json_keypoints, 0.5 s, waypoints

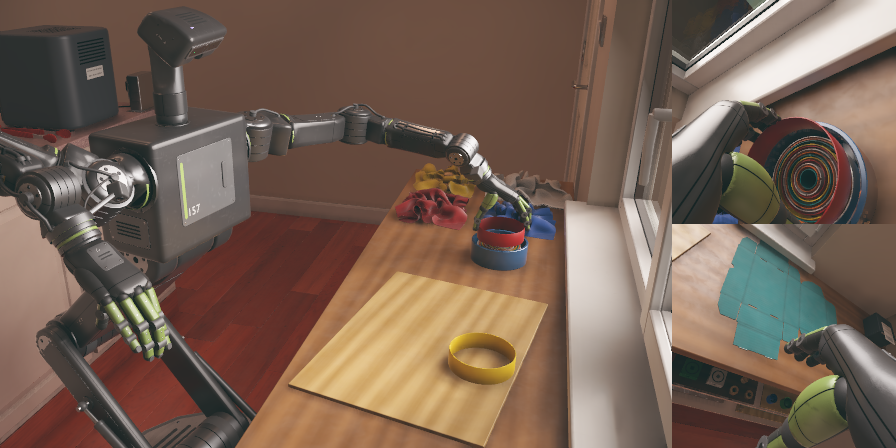R 300 -410 236, 0 0 -100, 100 0 0, 96, tips 15 -12 123, 21 106 124, 4 106 125, -13 107 122, -28 104 102. L 543 566 90, 1 0 -100, -87 -49 -1, 96, tips 15 15 121, 21 -110 122, 5 -110 123, -12 -106 122, -28 -104 103. Base. Camera 949 -957 728, -46 80 -38, 87 50 -1
{"right": {"points": [300.0, -410.5, 356.1, 241.9, -410.5, 236.2, 357.9, -410.5, 236.1], "thumb": [14.9, -12.0, 123.1], "index": [21.1, 105.6, 124.2], "middle": [3.9, 106.3, 125.3], "ring": [-12.5, 106.7, 121.6], "little": [-28.2, 104.3, 102.2]}, "left": {"points": [541.0, 565.9, 209.9, 492.1, 538.3, 89.0, 593.4, 594.6, 90.7], "thumb": [15.4, 14.7, 121.2], "index": [21.4, -110.2, 121.5], "middle": [4.7, -109.9, 122.8], "ring": [-12.4, -105.8, 121.9], "little": [-28.3, -103.7, 102.6]}, "base": [0.0, 0.0, 0.000]}

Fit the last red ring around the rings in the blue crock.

{"right": {"points": [300.2, -411.1, 355.9, 242.1, -411.0, 235.9, 358.1, -411.0, 235.8]}, "left": {"points": [541.0, 566.4, 185.2, 492.3, 538.4, 64.3, 594.0, 594.1, 66.1], "thumb": [14.0, 8.9, 122.6], "index": [20.4, -101.8, 124.3], "middle": [4.1, -106.0, 123.7], "ring": [-12.7, -104.9, 121.7], "little": [-28.3, -103.8, 103.0]}, "base": [-0.1, 0.0, 0.000]}
